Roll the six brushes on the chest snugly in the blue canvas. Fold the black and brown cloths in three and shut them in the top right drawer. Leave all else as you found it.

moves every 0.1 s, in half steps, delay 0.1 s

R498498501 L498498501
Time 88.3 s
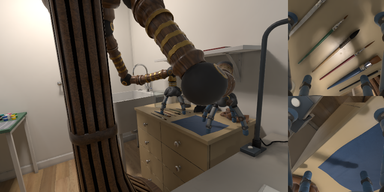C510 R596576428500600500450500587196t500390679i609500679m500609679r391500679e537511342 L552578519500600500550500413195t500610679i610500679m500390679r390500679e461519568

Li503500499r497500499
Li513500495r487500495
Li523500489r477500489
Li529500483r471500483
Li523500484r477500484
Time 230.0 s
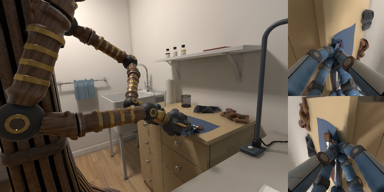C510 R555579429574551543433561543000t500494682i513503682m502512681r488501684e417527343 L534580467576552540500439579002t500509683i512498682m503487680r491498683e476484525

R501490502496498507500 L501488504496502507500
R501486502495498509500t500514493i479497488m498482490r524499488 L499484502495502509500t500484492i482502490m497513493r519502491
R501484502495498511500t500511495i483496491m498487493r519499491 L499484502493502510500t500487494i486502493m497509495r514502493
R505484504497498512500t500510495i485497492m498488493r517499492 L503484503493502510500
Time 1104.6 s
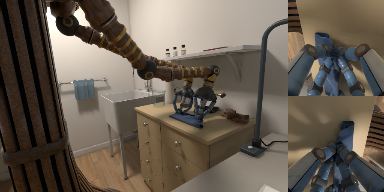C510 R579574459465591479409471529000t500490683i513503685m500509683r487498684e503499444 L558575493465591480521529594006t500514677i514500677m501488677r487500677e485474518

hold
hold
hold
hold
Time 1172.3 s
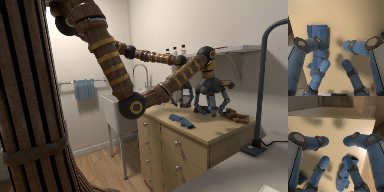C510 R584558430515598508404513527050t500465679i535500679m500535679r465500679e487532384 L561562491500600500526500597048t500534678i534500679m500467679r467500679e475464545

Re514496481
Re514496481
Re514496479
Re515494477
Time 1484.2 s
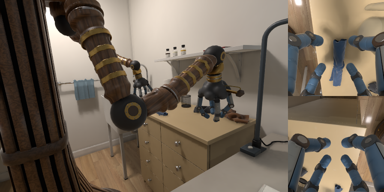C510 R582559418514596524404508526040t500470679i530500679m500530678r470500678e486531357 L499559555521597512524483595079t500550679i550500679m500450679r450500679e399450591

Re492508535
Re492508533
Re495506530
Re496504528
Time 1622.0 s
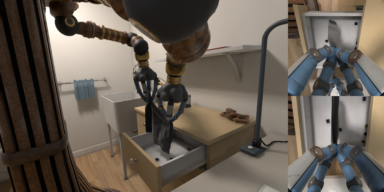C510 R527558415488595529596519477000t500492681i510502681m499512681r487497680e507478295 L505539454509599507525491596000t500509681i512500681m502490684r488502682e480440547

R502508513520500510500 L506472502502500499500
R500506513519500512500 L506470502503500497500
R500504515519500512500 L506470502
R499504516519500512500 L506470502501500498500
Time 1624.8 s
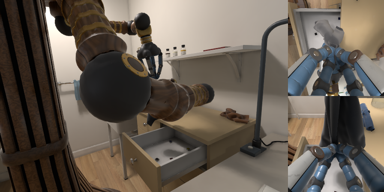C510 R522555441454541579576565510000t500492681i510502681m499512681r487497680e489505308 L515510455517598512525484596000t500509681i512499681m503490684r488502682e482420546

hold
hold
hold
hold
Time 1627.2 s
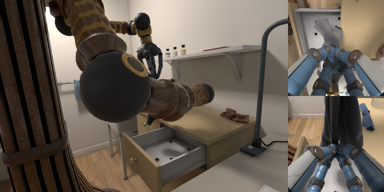C510 R522555441454541579576565510000t500492681i510502681m499512681r487497680e489505308 L515510455517598512525484596000t500509681i512499681m503490684r488502682e482420546

hold
hold
hold
hold
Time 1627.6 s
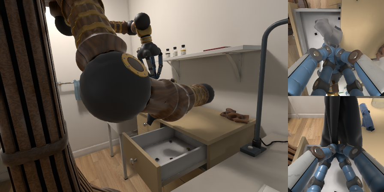C510 R522555441454541579576565510000t500492681i510502681m499512681r487497680e489505308 L515510455517598512525484596000t500509681i512499681m503490684r488502682e482420546

hold
hold
hold
hold
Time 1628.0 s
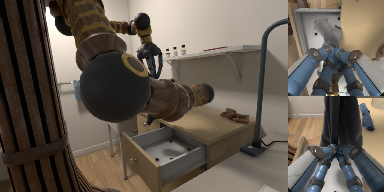C510 R522555441454541579576565510000t500492681i510502681m499512681r487497680e489505308 L515510455517598512525484596000t500509681i512499681m503490684r488502682e482420546

hold
hold
Rt500512492i483498488m501482488r516503490
Rt500496497i500498495m501499495r500503496
Rt500480499i522498501m501517498r484503499
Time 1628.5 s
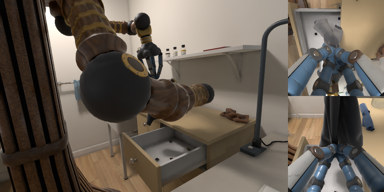C510 R522555441454541579576565510001t500491680i510502679m500512680r487497679e489505308 L515510455517598512525484596000t500509681i512499681m503490684r488502682e482420546

Rt500475499i524498499m500522499r479503500
Rt500479500 Lr525498485
hold
Rt500497500
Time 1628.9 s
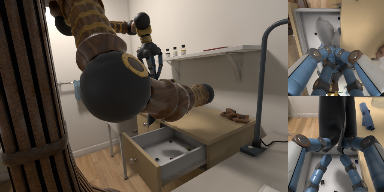C510 R523556441454542579576564510047t500466679i532500678m500532679r467500679e489505307 L515509455517598512525484596000t500509681i512499681m503490684r488502682e482420546

Rr499500500
hold
hold
Rt500501500
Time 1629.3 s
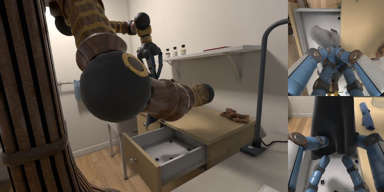C510 R523556441454542579576564510049t500466679i534500678m500534679r466500679e489505307 L515509455517598512525484596000t500509681i512499681m503490684r488502682e482420546

hold
R501498498
R502498494
R503498488
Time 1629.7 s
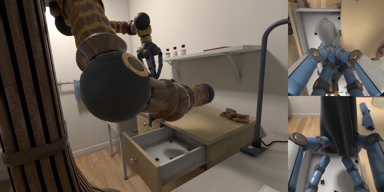C510 R523555441454542579576564510048t500466679i534500678m500534679r466500679e489505307 L515509455517598512525484596000t500509681i512499681m503490684r488502682e482420546

R507496483
R508496481
R508496479
R508496479
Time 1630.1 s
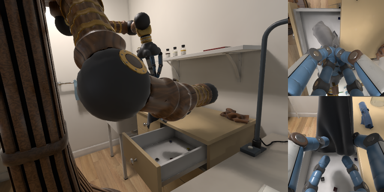C510 R525555437455542579576564510048t500467679i534500678m500534679r466500679e488504306 L515509455517598512525484596000t500509681i512499681m503490684r488502682e482420546

R509496482
R509496482
R508496481
R506496485
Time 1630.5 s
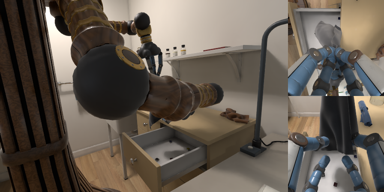C510 R528555433454542579576564510048t500467679i534500678m500534679r466500679e488503304 L515509455517598512525484596000t500509681i512499681m503490684r488502682e482420546

R505498489
R502498492
hold
hold
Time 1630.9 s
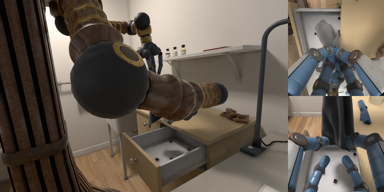C510 R529554430454542579576564510048t500467679i534500678m500534679r466500679e488502304 L515509455517598512525484596000t500509681i512499681m503490684r488502682e482420546

hold
hold
hold
hold
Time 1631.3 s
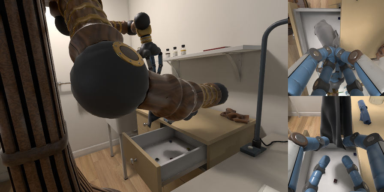C510 R529554430454542579576564510048t500467679i534500678m500534679r466500679e488502304 L515509455517598512525484596000t500509681i512499681m503490684r488502682e482420546

hold
hold
hold
hold
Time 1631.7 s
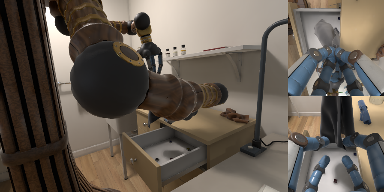C510 R529554430454542579576564510048t500467679i534500678m500534679r466500679e488502304 L515509455517598512525484596000t500509681i512499681m503490684r488502682e482420546

hold
hold
hold
hold
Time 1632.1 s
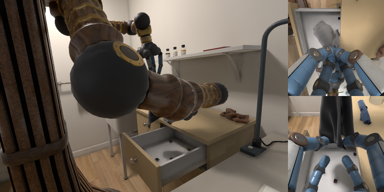C510 R529554430454542579576564510048t500467679i534500678m500534679r466500679e488502304 L515509455517598512525484596000t500509681i512499681m503490684r488502682e482420546

hold
hold
hold
hold
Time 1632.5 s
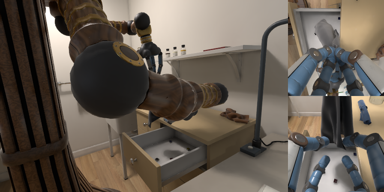C510 R529554430454542579576564510048t500467679i534500678m500534679r466500679e488502304 L515509455517598512525484596000t500509681i512499681m503490684r488502682e482420546

hold
hold
hold
hold
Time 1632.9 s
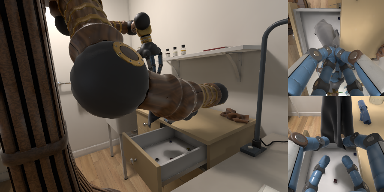C510 R529554430454542579576564510048t500467679i534500678m500534679r466500679e488502304 L515509455517598512525484596000t500509681i512499681m503490684r488502682e482420546

hold
hold
hold
hold
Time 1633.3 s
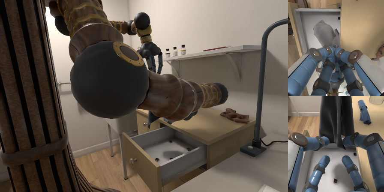C510 R529554430454542579576564510048t500467679i534500678m500534679r466500679e488502304 L515509455517598512525484596000t500509681i512499681m503490684r488502682e482420546

hold
hold
hold
hold
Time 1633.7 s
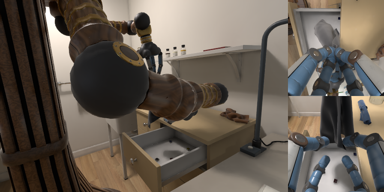C510 R529554430454542579576564510048t500467679i534500678m500534679r466500679e488502304 L515509455517598512525484596000t500509681i512499681m503490684r488502682e482420546

hold
hold
hold
hold
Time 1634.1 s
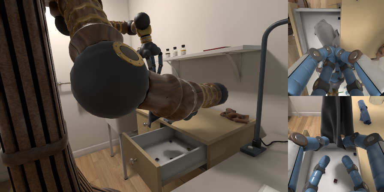C510 R529554430454542579576564510048t500467679i534500678m500534679r466500679e488502304 L515509455517598512525484596000t500509681i512499681m503490684r488502682e482420546

hold
hold
hold
hold
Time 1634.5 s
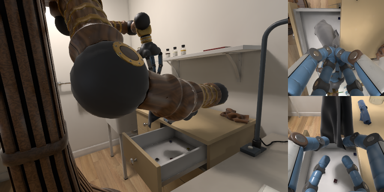C510 R529554430454542579576564510048t500467679i534500678m500534679r466500679e488502304 L515509455517598512525484596000t500509681i512499681m503490684r488502682e482420546

hold
hold
hold
hold
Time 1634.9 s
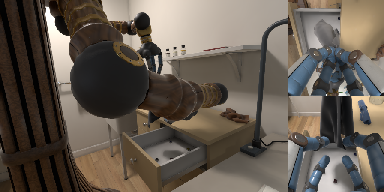C510 R529554430454542579576564510048t500467679i534500678m500534679r466500679e488502304 L515509455517598512525484596000t500509681i512499681m503490684r488502682e482420546

hold
hold
hold
hold
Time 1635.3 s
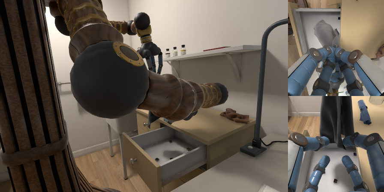C510 R529554430454542579576564510048t500467679i534500678m500534679r466500679e488502304 L515509455517598512525484596000t500509681i512499681m503490684r488502682e482420546

hold
hold
hold
hold
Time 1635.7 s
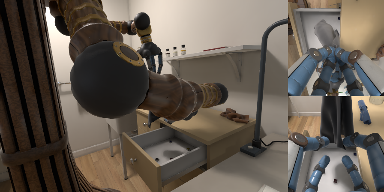C510 R529554430454542579576564510048t500467679i534500678m500534679r466500679e488502304 L515509455517598512525484596000t500509681i512499681m503490684r488502682e482420546

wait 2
R499498502t500496500i504500500m500504500r496500500
R501498504
R502496507
R504494507502500501500
R504494507
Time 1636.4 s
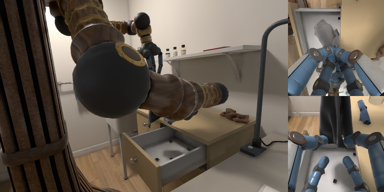C510 R530554432454541579576565510055t500463679i538500678m500538679r463500679e489503305 L515509455517598512525484596000t500509681i512499681m503490684r488502682e482420546

R504496509
R499496510
R495496509
R493494508
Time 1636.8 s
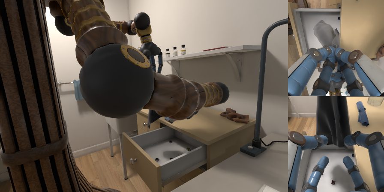C510 R531553433454541579576565510056t500463679i538500678m500538679r462500679e490503306 L515509455517598512525484596000t500509681i512499681m503490684r488502682e482420546

R493494510
R493496510
R493496510
R495496509
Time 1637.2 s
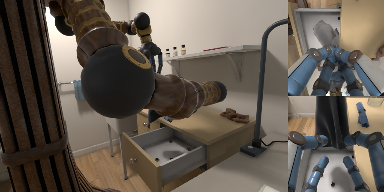C510 R530553435454541579576565510056t500463679i538500678m500538679r462500679e490503306 L515509455517598512525484596000t500509681i512499681m503490684r488502682e482420546

R496498507
R494498505
hold
hold
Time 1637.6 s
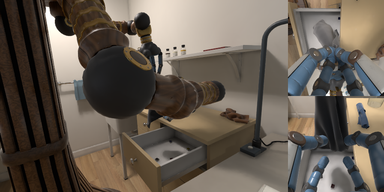C510 R529552436454541579576565510056t500463679i538500678m500538679r462500679e491504307 L515509455517598512525484596000t500509681i512499681m503490684r488502682e482420546

hold
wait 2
R501498498t500498500i502500500m500502500r498500500
R504498495
R507498492t500498500e507496498
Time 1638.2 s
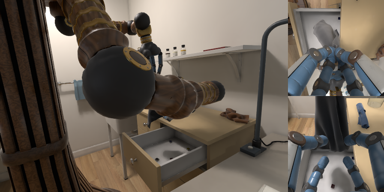C510 R530552436454541579576565510057t500462679i539500678m500538679r462500679e491503306 L515509455517598512525484596000t500509681i512499681m503490684r488502682e482420546

R507496490e507494498
R507496490e506496500
R508496488e506496500
R510496488e506496500
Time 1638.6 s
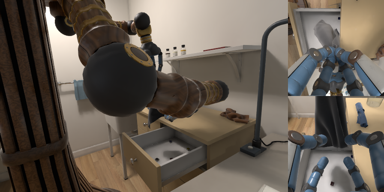C510 R532552434454541579576565510060t500460679i540500679m500540679r461500679e491502306 L515509455517598512525484596000t500509681i512499681m503490684r488502682e482420546

R510496488e506496500
R510498488e506498500
R510498488e506498500
R507496492e506498502
